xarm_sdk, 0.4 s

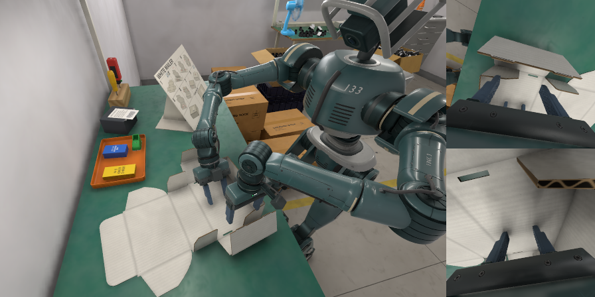R 516 -6 18, -1 46 -89, -100 -2 0, 50. L 503 118 91, 4 0 -100, 100 2 4, 82. Base. Camera 736 383 632, -38 -64 -66, -87 49 3
right.set_servo_cartesian([516.0, -6.1, 17.9, -179.8, 27.5, -88.7])
right.set_gripper_position(386)
left.set_servo_cartesian([502.5, 118.2, 90.8, 177.7, 0.1, 91.4])
left.set_gripper_position(633)
base.move(0.0, 0.0, 0.0)

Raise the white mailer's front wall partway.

right.set_servo_cartesian([514.9, -5.1, 7.1, -180.1, 27.1, -88.7])
right.set_gripper_position(388)
left.set_servo_cartesian([510.1, 119.5, 82.6, 177.7, 0.1, 91.4])
left.set_gripper_position(634)
base.move(-0.2, 0.0, 0.0)
